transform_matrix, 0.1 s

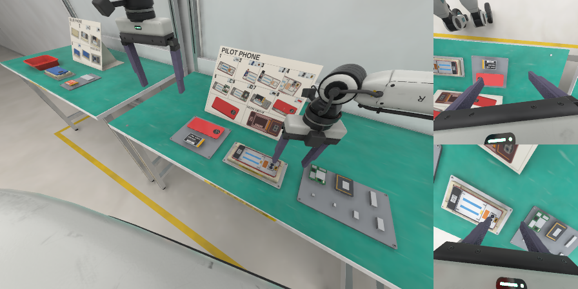R 476 -119 71, 0 0 -100, 14 -99 0, 83. L 520 335 236, 0 0 -100, 0 100 0, 128. Base. Camera 144 24 464, 62 20 -76, 31 -95 0
right matrix: 0.990 0.140 0.004 0.476 0.140 -0.990 0.001 -0.119 0.004 0.000 -1.000 0.071; gripper: 0.083
left matrix: -1.000 -0.001 0.001 0.520 -0.001 1.000 -0.001 0.335 -0.001 -0.001 -1.000 0.236; gripper: 0.128
base: 0.000 0.000 0.000

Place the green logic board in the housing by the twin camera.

right matrix: 0.956 0.293 -0.004 0.479 0.293 -0.956 -0.002 -0.138 -0.005 0.000 -1.000 0.074
